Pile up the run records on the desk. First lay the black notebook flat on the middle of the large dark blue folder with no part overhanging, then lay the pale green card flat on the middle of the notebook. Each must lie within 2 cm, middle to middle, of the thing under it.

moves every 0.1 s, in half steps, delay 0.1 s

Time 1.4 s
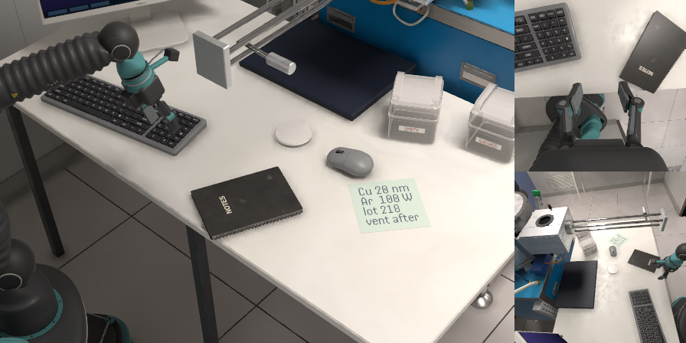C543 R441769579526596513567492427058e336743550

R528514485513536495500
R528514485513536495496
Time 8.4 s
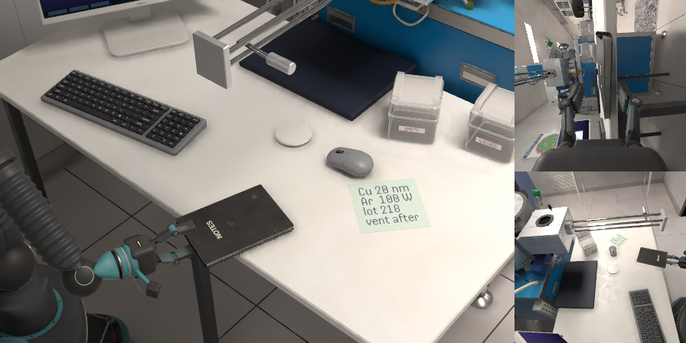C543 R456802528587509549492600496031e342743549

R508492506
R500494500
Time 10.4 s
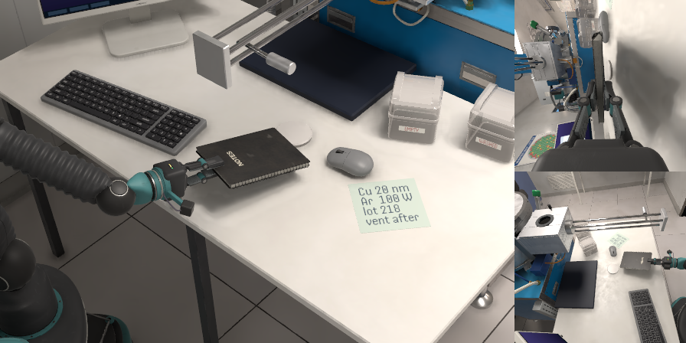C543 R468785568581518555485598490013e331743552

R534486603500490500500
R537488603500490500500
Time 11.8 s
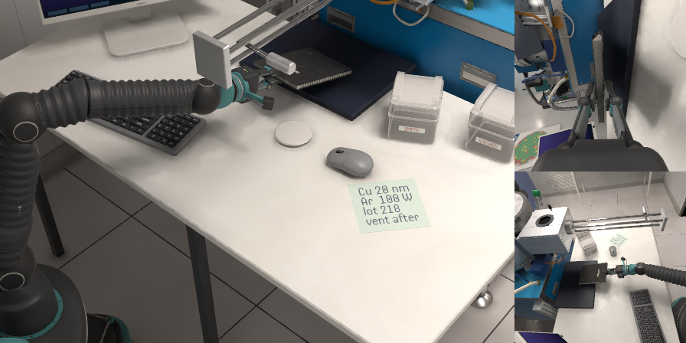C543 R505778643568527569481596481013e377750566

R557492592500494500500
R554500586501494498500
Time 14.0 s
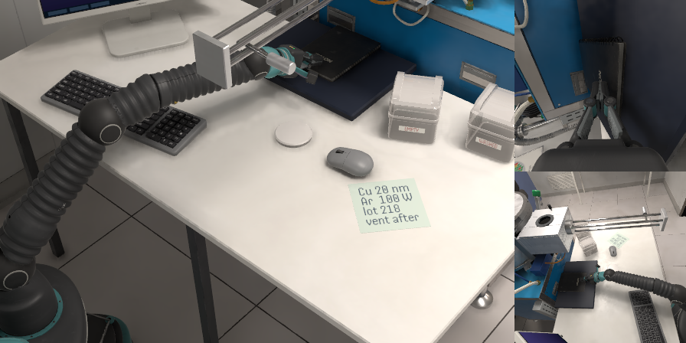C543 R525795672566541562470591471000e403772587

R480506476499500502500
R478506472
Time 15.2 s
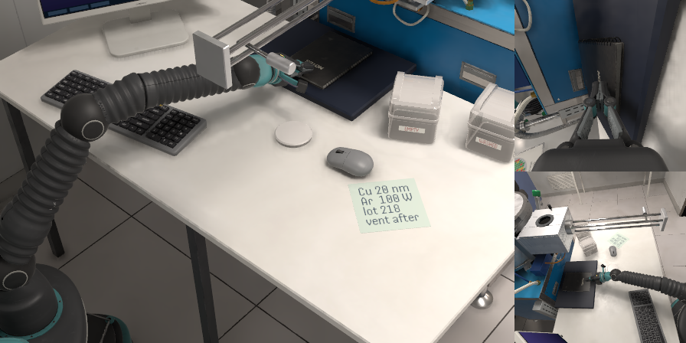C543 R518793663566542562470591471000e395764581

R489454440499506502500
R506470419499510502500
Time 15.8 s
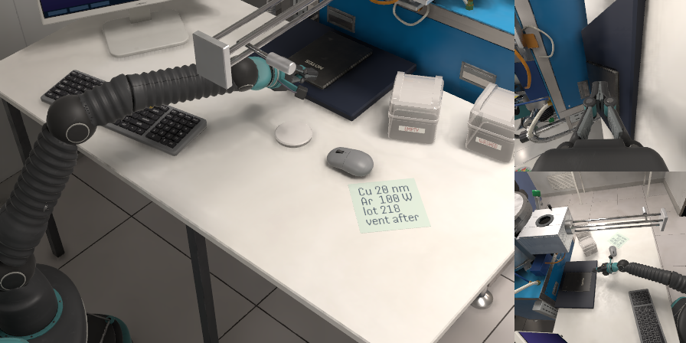C543 R525786638572545553463589473000e393760572

R547502403498516503500
R547502403498518503500
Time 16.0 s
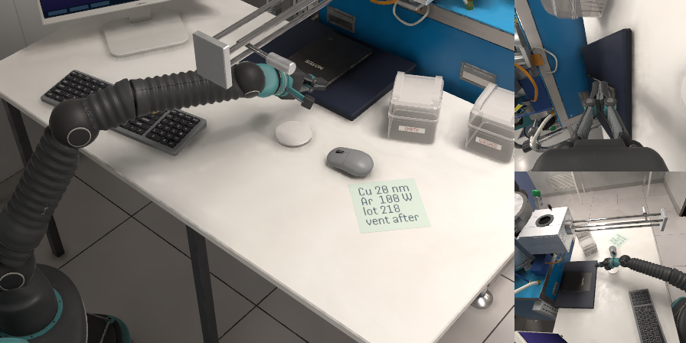C543 R530786627574547549461588475000e395760569

R548502402497518505500
R548502402497516505500
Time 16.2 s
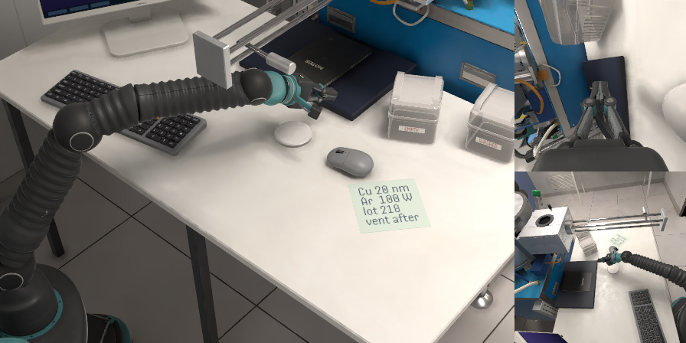C543 R534787620576548545459588476000e398761567

R546502400498516503500
R545502402498516503500
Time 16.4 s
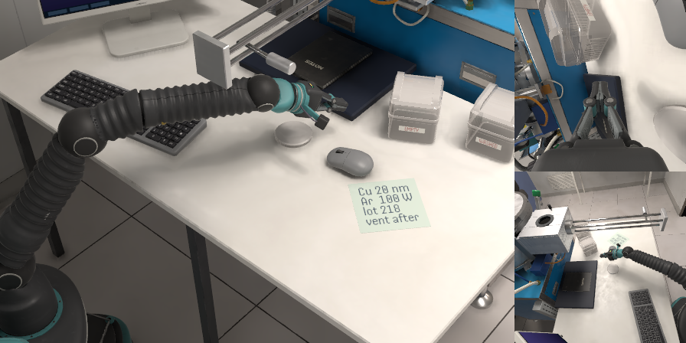C543 R539787609577550540456587478000e401763564

R547500403498516503500
R547504403498518503500
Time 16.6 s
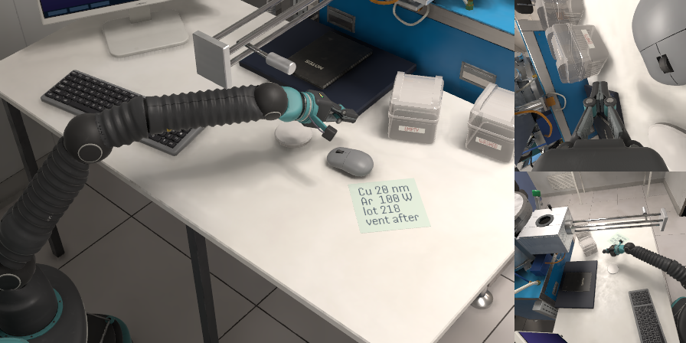C543 R544787599579551535453586479000e405766561

R544504401498518503500
R539506400498516503500
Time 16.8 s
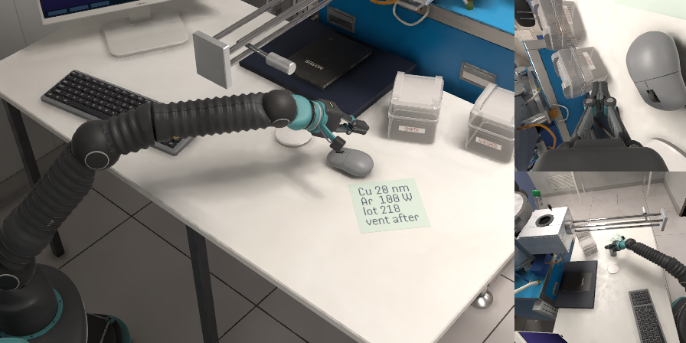C543 R549788589580552530451585482000e409768559

R536510398499516502500
R530514399499514502500
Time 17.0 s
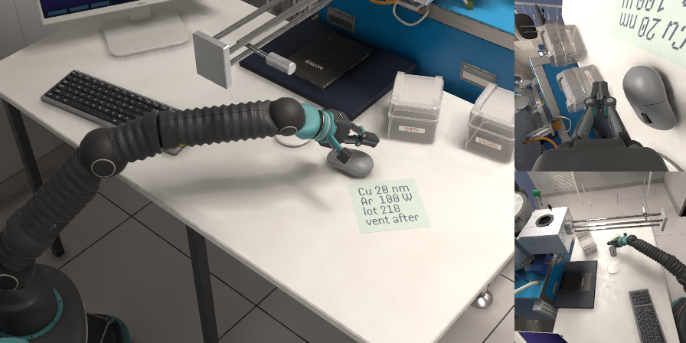C543 R554788578581554525449584484000e412771555

R528518399499514502500
R530526413500512500500
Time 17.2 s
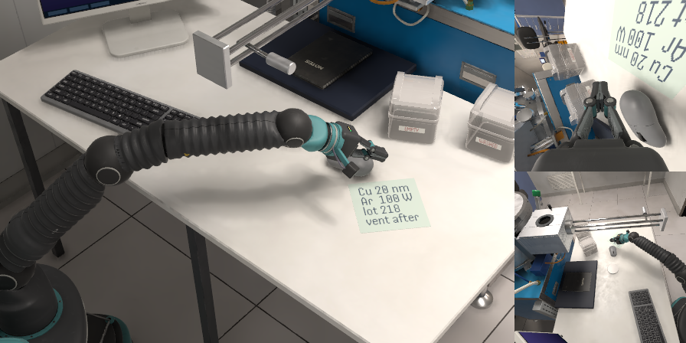C543 R557790567581554521447584487000e415774552

R539536439500510500500
R545540468
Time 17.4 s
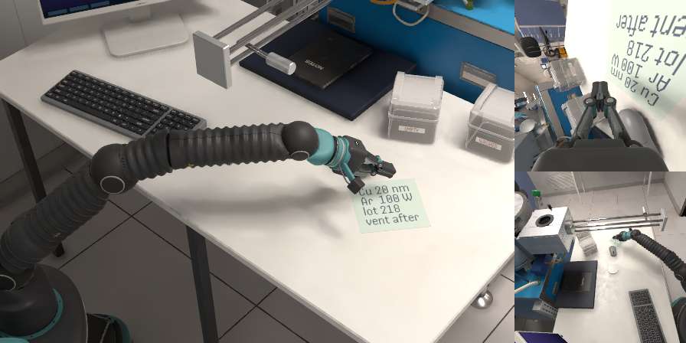C543 R560793559582554517447584489000e419778550

R543538491
R530526502
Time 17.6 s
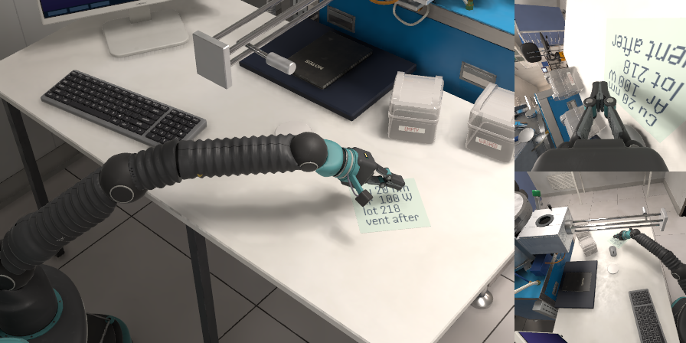C543 R565797556582555516446584490000e424784549

hold
R502500501
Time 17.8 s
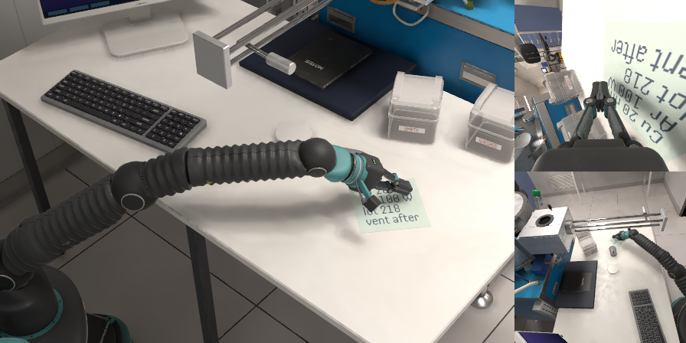C543 R568800557582555516446584490000e426787549

hold
hold
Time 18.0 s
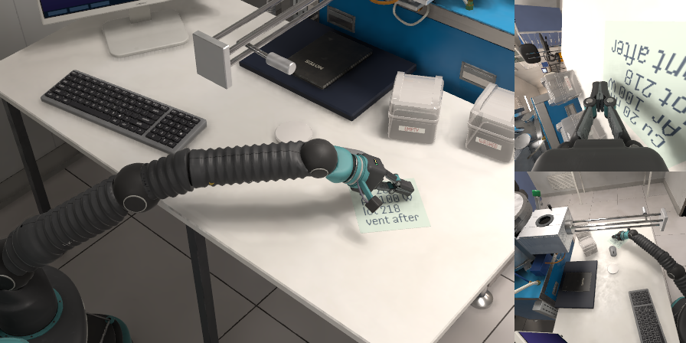C543 R568800557582555516446584490000e426787549

R500508500
R500518500
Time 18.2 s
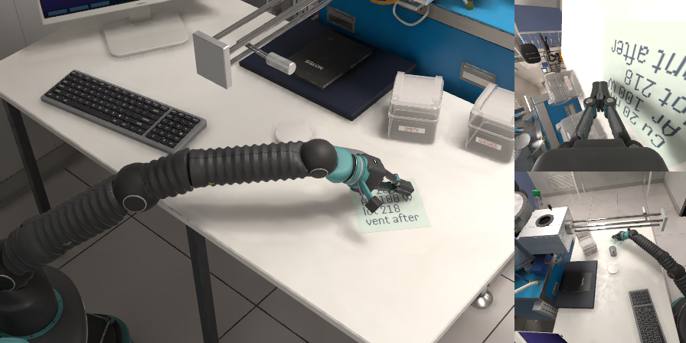C543 R568800557582554516447584490000e425787549

R500524500
R498518499
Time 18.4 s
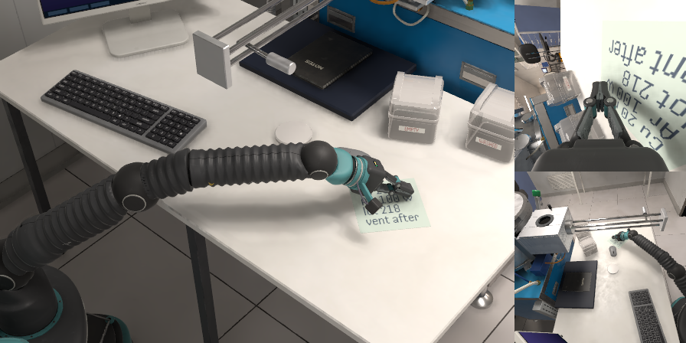C543 R568803557582555516446584490000e425786549

R490512490500498500500
R480506480499494502500
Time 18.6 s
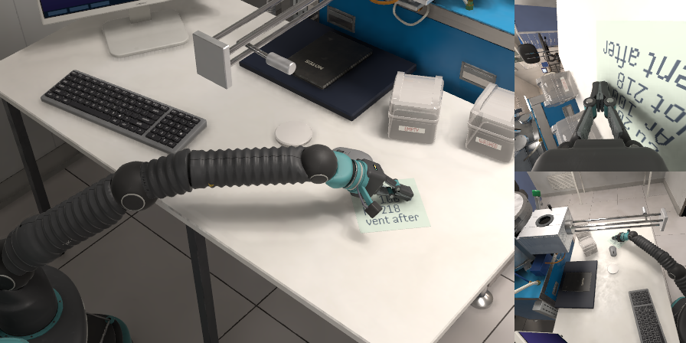C543 R568804556583554516447584490000e424784549

R468506470499490504500
R460506464499486504500
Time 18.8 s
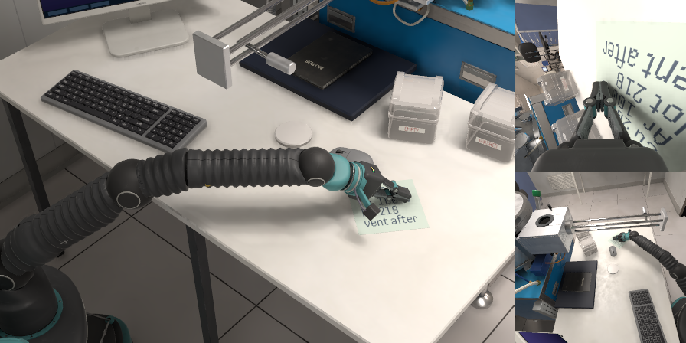C543 R565804553582555519447584487000e421781547

R456506459499486504500
R456506459499486504500
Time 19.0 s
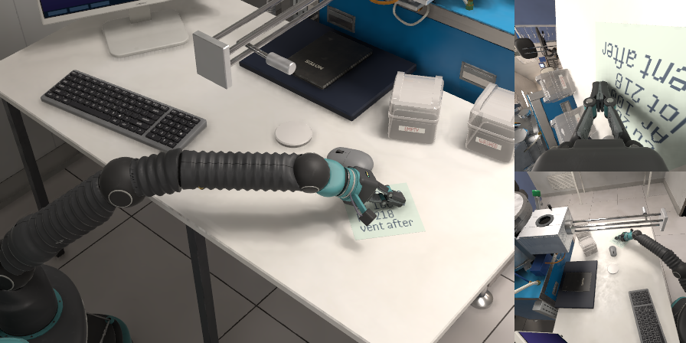C543 R560804549580555523447583485000e417777544

R456506459498486506500
R456506459498486506500
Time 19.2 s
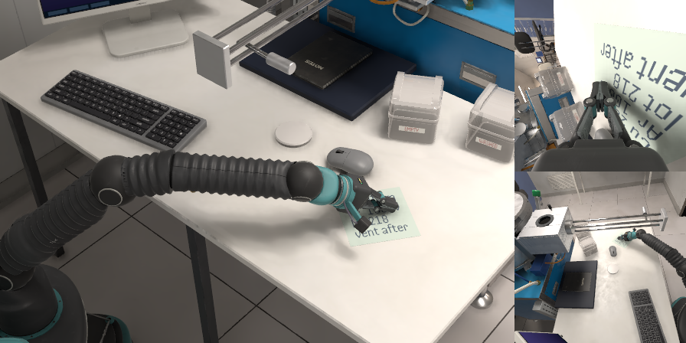C543 R555804545578556527447583482000e414774541

R457506460498486506500
R456506459498486506500
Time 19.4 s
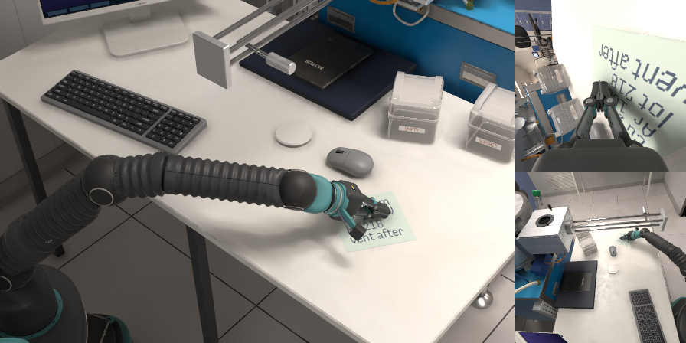C543 R551804541576557531447582479000e411772539

R456506459498486506500
R456506459498486506500
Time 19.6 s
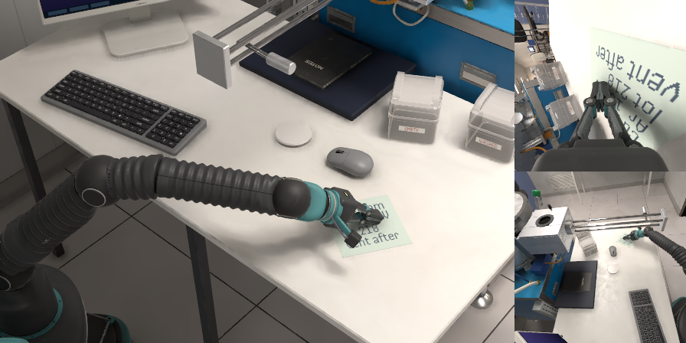C543 R546804536574558534447582476000e409770536

R457506460497486505500
R456506459497486505500
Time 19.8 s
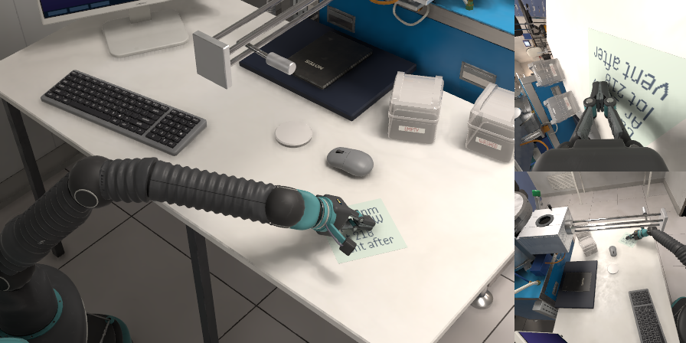C543 R543804533572559537448581474000e407768534

R456506459498484506500
R456506459498484506500
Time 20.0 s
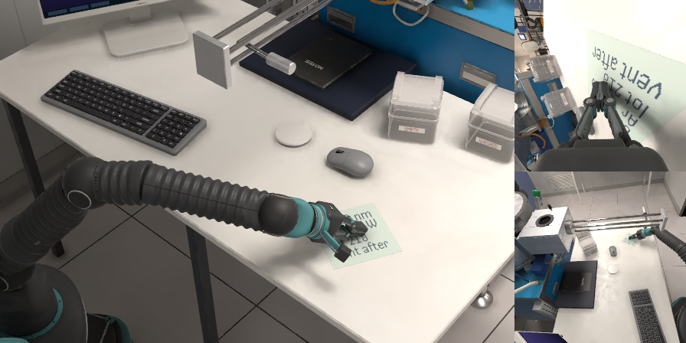C543 R538804529570560539448580470000e405767532

R457506460497486505500
R457506460497486505500
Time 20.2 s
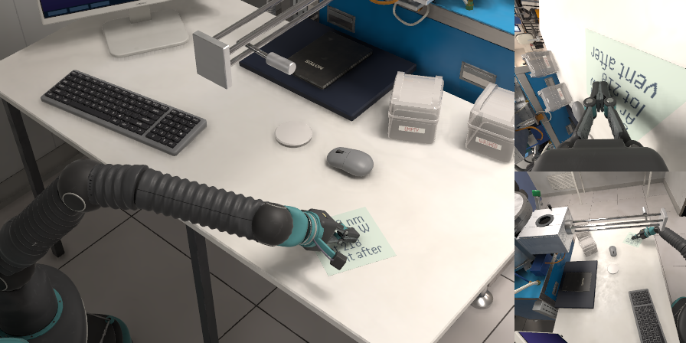C543 R533804524566561544449579466000e403766530

R456506459497486505500
R456506459499486504500
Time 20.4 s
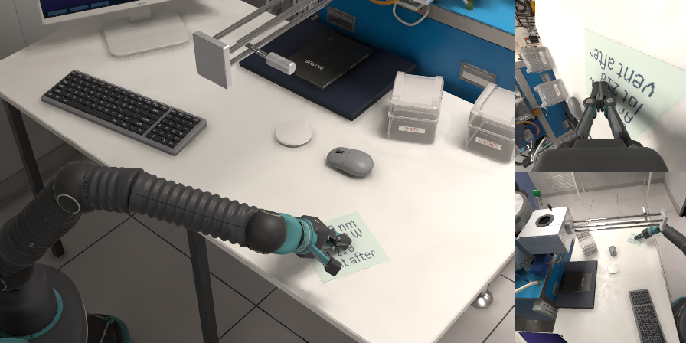C543 R529804520564562546450578463000e402766527

R456506459498486503500
R457506457497486505500
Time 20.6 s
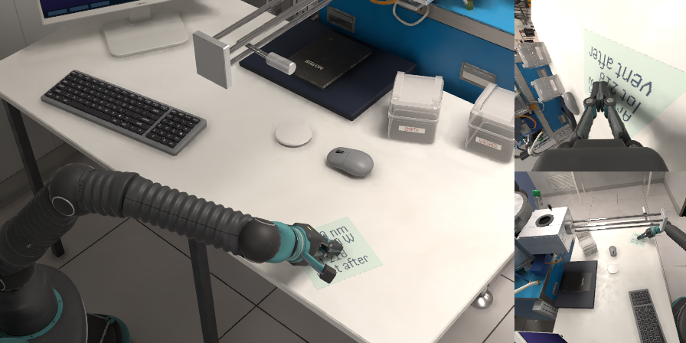C543 R524804515560563549452578460000e400765525

R457506460497486505500
R457506460497486505500
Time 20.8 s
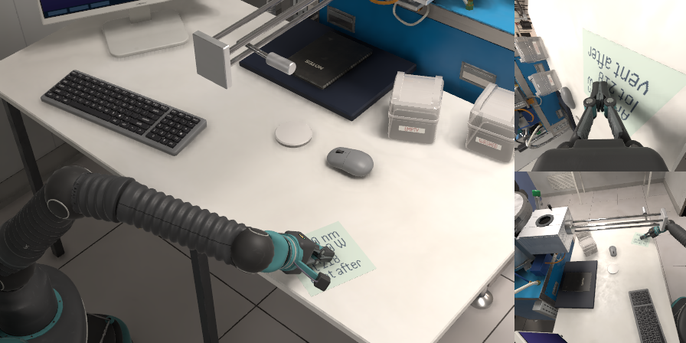C543 R519804511557564552453577457000e399765523

R456506459497486505500
R456506459497486505500
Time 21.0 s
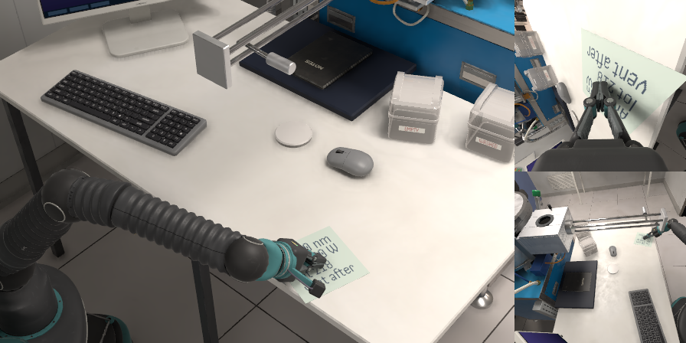C543 R516804508555565553454576455000e398765521

R461506462497486505500
R466506468497488505500
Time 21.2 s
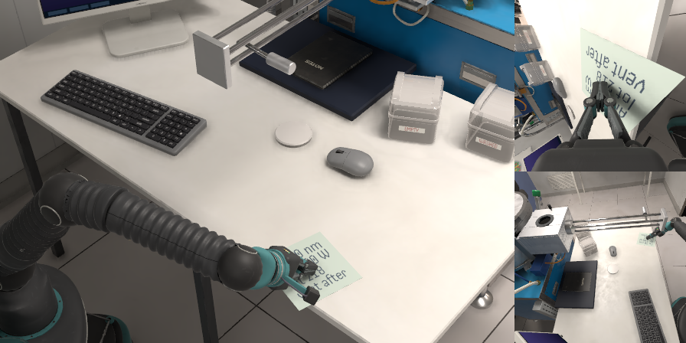C543 R511804504552565555456576452000e397766518

R481506479
R493506493
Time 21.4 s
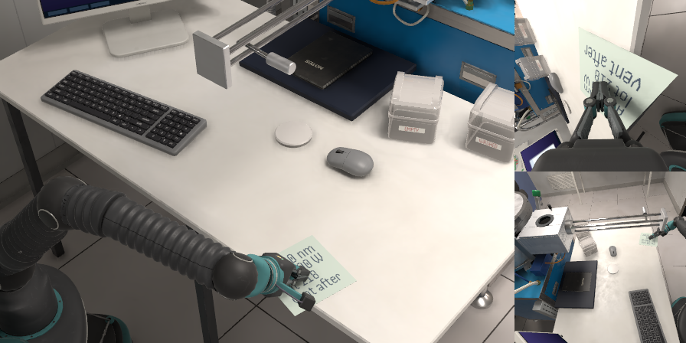C543 R508804500549566557457575450000e397766517

hold
hold
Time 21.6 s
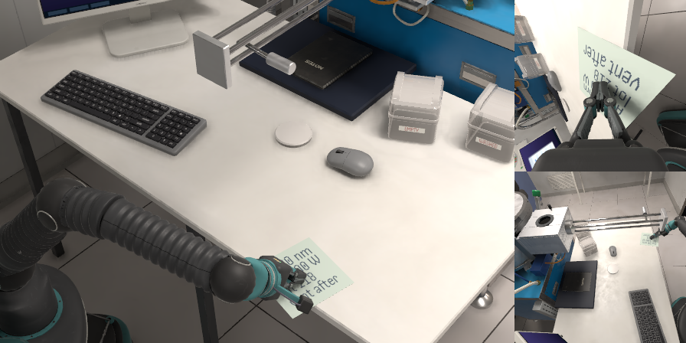C543 R508804500549567557457575449000e397766517

R490482493505504496510
R479464488510508490512
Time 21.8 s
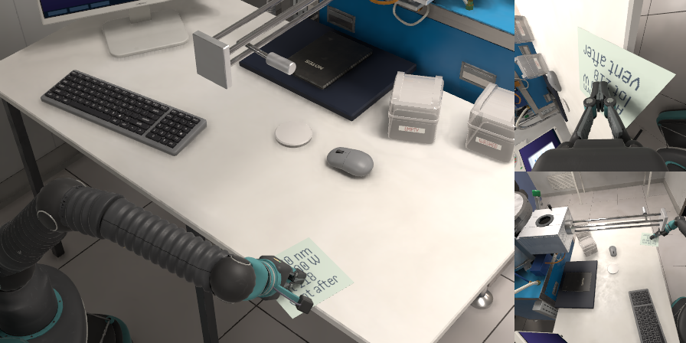C543 R507802499551564557457577452000e396766517

R465464480514514483500
R456484476520518480520
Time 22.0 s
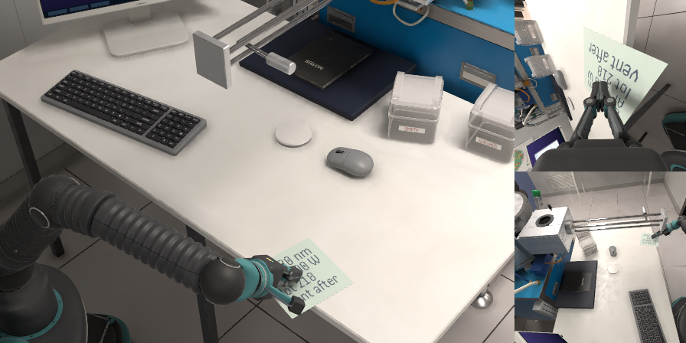C543 R503798497558557558460582459000e391762517

R448494470521520478500
R449500471522520476524
